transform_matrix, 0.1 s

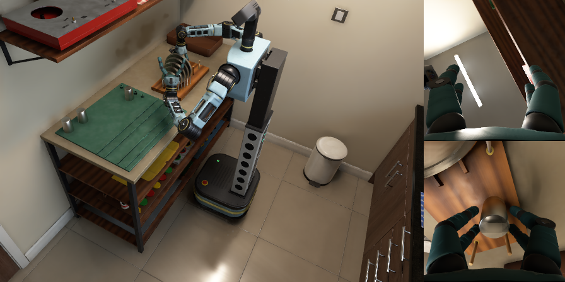R 553 -237 929, 0 0 -100, 92 -40 0, 50, tips 19 -33 131, 19 33 131, -19 33 131, -19 -33 131. L 411 134 1190, 23 -45 86, 90 43 -2, 112, tips 19 66 131, 19 -66 131, -19 -66 131, -19 66 131. Base. Camera -319 1443 2128, 22 -66 -72, -91 -41 10
right matrix: 0.402 0.916 0.000 0.553 0.916 -0.402 -0.003 -0.237 -0.002 0.001 -1.000 0.929; gripper: 0.050; thumb: 0.019 -0.033 0.131; index: 0.019 0.033 0.131; middle: -0.019 0.033 0.131; ring: -0.019 -0.033 0.131
left matrix: 0.366 0.901 0.233 0.411 -0.783 0.434 -0.445 0.134 -0.502 -0.020 0.864 1.190; gripper: 0.112; thumb: 0.019 0.066 0.131; index: 0.019 -0.066 0.131; middle: -0.019 -0.066 0.131; ring: -0.019 0.066 0.131
base: 0.000 0.000 0.000

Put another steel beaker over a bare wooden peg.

right matrix: 0.402 0.916 0.000 0.553 0.916 -0.402 -0.003 -0.237 -0.002 0.001 -1.000 0.941
left matrix: 0.366 0.901 0.234 0.412 -0.783 0.434 -0.446 0.134 -0.503 -0.020 0.864 1.190
